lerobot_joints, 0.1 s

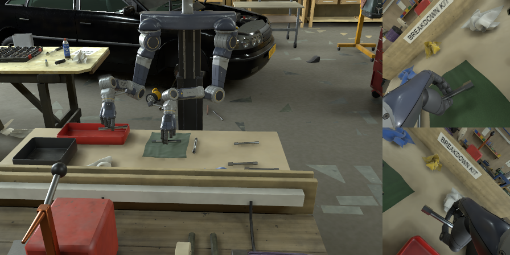R joints 62 23 -39 95 32 -79 -27, 487 -357 933, 0 0 -100, 98 17 0, 4, tips 17 33 107, 18 58 108, 6 45 63, -10 43 56, -22 42 51. L joints -38 23 -13 75 -23 -74 52, 462 -94 862, 0 0 -100, -100 2 0, 10, tips 15 -33 124, 25 -57 125, 8 -59 125, -10 -43 56, -22 -41 51. Torso joints 674. Base. Camera 2168 138 1744, -90 -5 -43, -5 100 -1
{"right_j1.pos": 61.9, "right_j2.pos": 22.8, "right_j3.pos": -39.4, "right_j4.pos": 94.8, "right_j5.pos": 32.4, "right_j6.pos": -78.8, "right_j7.pos": -27.3, "right_grip.pos": 4, "right_thumb_x.pos": 17.4, "right_thumb_y.pos": 33.0, "right_thumb_z.pos": 106.7, "right_index_x.pos": 18.4, "right_index_y.pos": 57.9, "right_index_z.pos": 107.7, "right_middle_x.pos": 6.4, "right_middle_y.pos": 45.1, "right_middle_z.pos": 63.0, "right_ring_x.pos": -10.5, "right_ring_y.pos": 43.0, "right_ring_z.pos": 55.9, "right_little_x.pos": -21.9, "right_little_y.pos": 41.5, "right_little_z.pos": 50.9, "left_j1.pos": -37.5, "left_j2.pos": 22.9, "left_j3.pos": -13.5, "left_j4.pos": 75.4, "left_j5.pos": -23.4, "left_j6.pos": -73.6, "left_j7.pos": 51.6, "left_grip.pos": 11, "left_thumb_x.pos": 15.4, "left_thumb_y.pos": -32.9, "left_thumb_z.pos": 123.7, "left_index_x.pos": 24.6, "left_index_y.pos": -57.2, "left_index_z.pos": 125.4, "left_middle_x.pos": 7.7, "left_middle_y.pos": -58.7, "left_middle_z.pos": 124.8, "left_ring_x.pos": -10.2, "left_ring_y.pos": -42.7, "left_ring_z.pos": 55.8, "left_little_x.pos": -22.0, "left_little_y.pos": -41.5, "left_little_z.pos": 51.0, "t1.pos": 673.7, "forward.pos": 0.0, "left.pos": 0.0, "turn_left.pos": 0.0}

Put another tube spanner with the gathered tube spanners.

{"right_j1.pos": 61.9, "right_j2.pos": 23.1, "right_j3.pos": -39.2, "right_j4.pos": 94.2, "right_j5.pos": 32.7, "right_j6.pos": -78.7, "right_j7.pos": -27.5, "right_grip.pos": 0, "right_thumb_x.pos": 17.3, "right_thumb_y.pos": 38.8, "right_thumb_z.pos": 103.5, "right_index_x.pos": 19.3, "right_index_y.pos": 51.3, "right_index_z.pos": 104.5, "right_middle_x.pos": 6.4, "right_middle_y.pos": 44.4, "right_middle_z.pos": 62.8, "right_ring_x.pos": -10.2, "right_ring_y.pos": 42.4, "right_ring_z.pos": 56.0, "right_little_x.pos": -21.2, "right_little_y.pos": 40.6, "right_little_z.pos": 51.6, "left_j1.pos": -37.6, "left_j2.pos": 22.8, "left_j3.pos": -13.5, "left_j4.pos": 73.2, "left_j5.pos": -23.7, "left_j6.pos": -71.3, "left_j7.pos": 52.8, "left_grip.pos": 0, "left_thumb_x.pos": 21.7, "left_thumb_y.pos": -71.6, "left_thumb_z.pos": 102.8, "left_index_x.pos": 18.9, "left_index_y.pos": -34.3, "left_index_z.pos": 114.3, "left_middle_x.pos": 5.6, "left_middle_y.pos": -44.5, "left_middle_z.pos": 116.9, "left_ring_x.pos": -10.6, "left_ring_y.pos": -42.3, "left_ring_z.pos": 56.1, "left_little_x.pos": -21.4, "left_little_y.pos": -41.0, "left_little_z.pos": 51.4, "t1.pos": 673.7, "forward.pos": 0.0, "left.pos": 0.2, "turn_left.pos": 0.0}
